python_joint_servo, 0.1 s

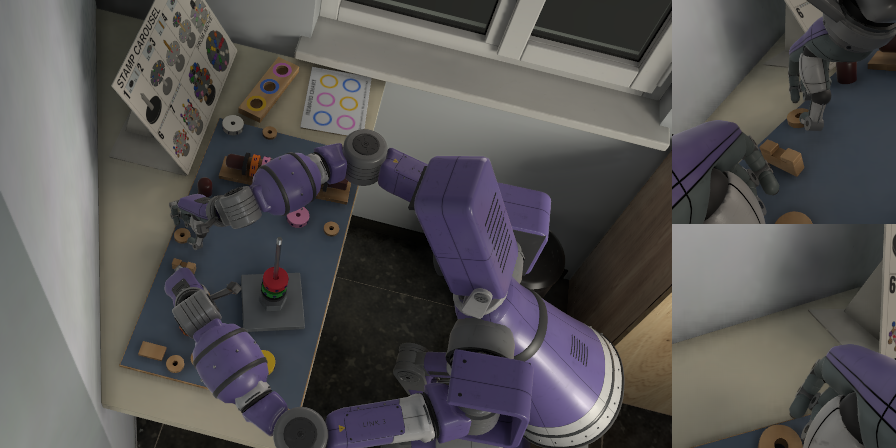R joints 124 24 -89 71 49 -72 101, 743 -104 21, 22 26 -94, 76 -65 0, 26, tips 16 19 107, 16 76 107, 6 44 75, -10 40 66. L joints 117 29 -74 70 93 -59 8, 661 30 32, -19 -28 -94, -82 58 0, 27, tips 16 -18 107, 16 -75 108, 6 -44 74, -10 -40 66. Torso joints 244. Base. Camera 390 740 1539, 2 -54 -84, -97 -21 12
right.servo_j([2.168, 0.410, -1.549, 1.241, 0.856, -1.263, 1.768])
right.gripper.move(0.026)
right.move_thumb(0.016, 0.019, 0.107)
right.move_index(0.016, 0.076, 0.107)
right.move_middle(0.006, 0.044, 0.075)
right.move_ring(-0.010, 0.040, 0.066)
left.servo_j([2.051, 0.498, -1.296, 1.228, 1.623, -1.022, 0.139])
left.gripper.move(0.027)
left.move_thumb(0.016, -0.018, 0.107)
left.move_index(0.016, -0.075, 0.108)
left.move_middle(0.006, -0.044, 0.074)
left.move_ring(-0.010, -0.040, 0.066)
torso.move(0.244)
base.move(0.000, 0.000, 0.000)

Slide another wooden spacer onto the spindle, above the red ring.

right.servo_j([2.160, 0.397, -1.580, 1.219, 0.856, -1.230, 1.785])
right.move_thumb(0.016, 0.018, 0.107)
left.servo_j([2.049, 0.498, -1.296, 1.228, 1.623, -1.020, 0.138])
left.move_ring(-0.010, -0.040, 0.065)
